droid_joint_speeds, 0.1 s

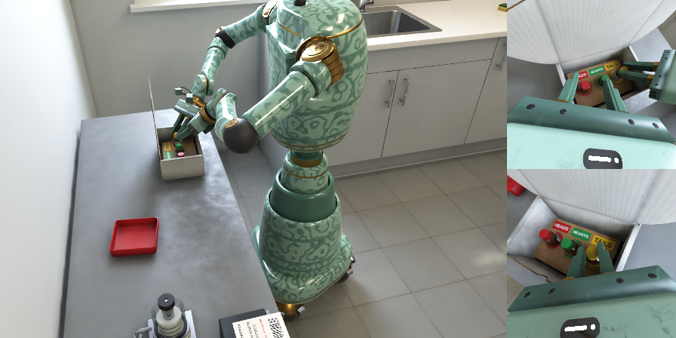R joints 56 48 -88 111 27 -44 -115, 481 -115 843, 58 45 -67, 61 -79 -1, 22. L joints 72 30 -99 121 37 -80 -80, 457 14 915, 65 -35 -67, -48 -88 0, 45. Torso joints 347. Base. Camera 474 1347 1705, -16 -80 -58, -98 19 0

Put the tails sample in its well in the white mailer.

[-0.09, -0.05, 0.00, -0.12, -0.14, 0.10, 0.01, 0.83, 0.00, 0.00, 0.00, 0.00, 0.00, 0.00, 0.00, 0.59, 0.000, 0.000, 0.000, 0.00]
